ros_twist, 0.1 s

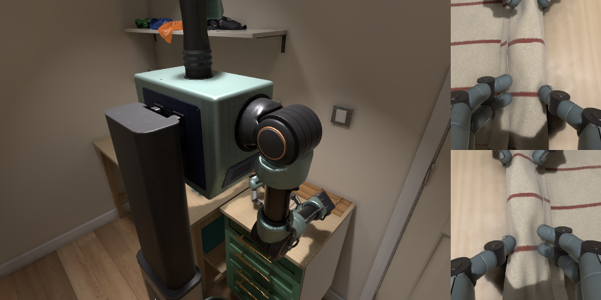R 440 -58 27, 12 59 -80, 99 -8 9, 23, tips 0 -20 144, 12 20 146, -12 21 146. L 450 73 27, 2 -53 -85, -99 8 -7, 29, tips 0 23 145, 12 -23 147, -12 -23 146. Base. Camera -307 -472 816, 60 65 -48, 72 -69 -3

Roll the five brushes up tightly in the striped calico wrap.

right_twist: {linear: {x: 0.009, y: 0.004, z: 0.010}, angular: {x: 0.06, y: 0.24, z: -0.01}}
right_gripper: {position: 0.024}
right_thumb: {thumb_x: 0.000, thumb_y: -0.013, thumb_z: 0.000}
right_index: {index_x: 0.000, index_y: 0.000, index_z: 0.000}
right_middle: {middle_x: 0.000, middle_y: 0.016, middle_z: 0.000}
left_twist: {linear: {x: 0.006, y: -0.009, z: 0.007}, angular: {x: 0.02, y: 0.23, z: -0.01}}
left_gripper: {position: 0.030}
left_thumb: {thumb_x: 0.000, thumb_y: 0.012, thumb_z: 0.006}
left_index: {index_x: 0.000, index_y: 0.000, index_z: 0.000}
left_middle: {middle_x: 0.000, middle_y: 0.000, middle_z: 0.000}
cmd_vel: {linear: {x: 0.000, y: 0.000}, angular: {z: 0.00}}
